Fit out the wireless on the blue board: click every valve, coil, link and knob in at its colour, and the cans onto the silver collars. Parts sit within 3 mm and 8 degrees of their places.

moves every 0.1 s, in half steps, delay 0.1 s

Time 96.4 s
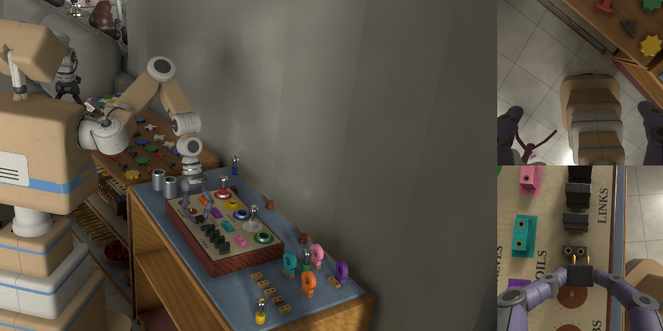C528 R477749627516595473414500449024t500479646i500520646e439646679 L345711731500600500597500477126t500575646i500426647e295633706

R503490497534502519500
R503490497532502519500
R506492496532502519500
R506494494532500519500
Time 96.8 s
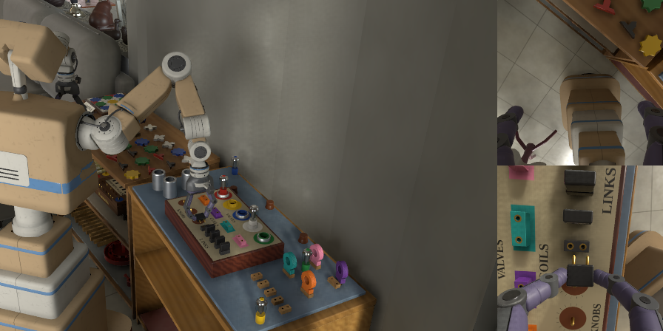C528 R477747628502600497413500451024t500479646i500520646e455637661 L345711730500600500597500477126t500575646i500426647e295633706

R507494492532500517500
R506496494532502517500
R506498494532502519500
R504500493530502518500
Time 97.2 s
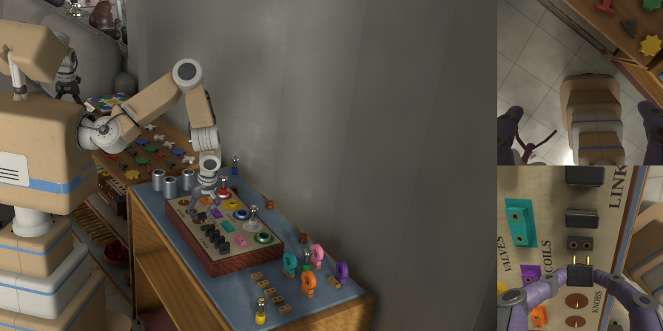C528 R479746627489597521413500451024t500479646i500520646e466636642 L345711731500600500597500477126t500575646i500426647e295633706

R499502496527502515500
R497502497522500511500
R497500497
R499498497504500501500
